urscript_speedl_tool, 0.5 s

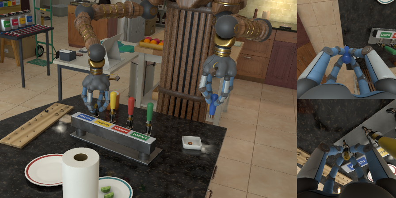R -205 724 1519, 0 100 0, -33 0 -94, 37, tips 0 -28 179, 28 0 178, 0 29 179, -28 0 178. L 295 500 1196, 0 100 0, -94 0 -34, 22, tips 0 21 178, 20 0 179, 0 -21 179, -22 0 178. Base. Camera 860, 3 40 92, 100 -8 0

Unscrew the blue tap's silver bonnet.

speedl(in_tool([0.000, 0.000, 0.001, 0.00, 0.00, 1.81]), a=5) # right
rq_move(206) # right
set_thumb([0.000, 0.002, 0.000]) # right
set_index([-0.003, 0.000, 0.001]) # right
set_middle([0.000, -0.004, 0.003]) # right
set_ring([0.003, 0.000, 0.001]) # right
speedl(in_tool([0.000, 0.000, 0.000, 0.00, 0.00, 0.00]), a=5) # left
rq_move(245) # left
set_thumb([0.000, 0.000, 0.000]) # left
set_index([0.000, 0.000, 0.000]) # left
set_middle([0.001, 0.002, -0.003]) # left
set_ring([0.000, 0.000, 0.000]) # left
set_base([0.000, 0.000, 0.000])
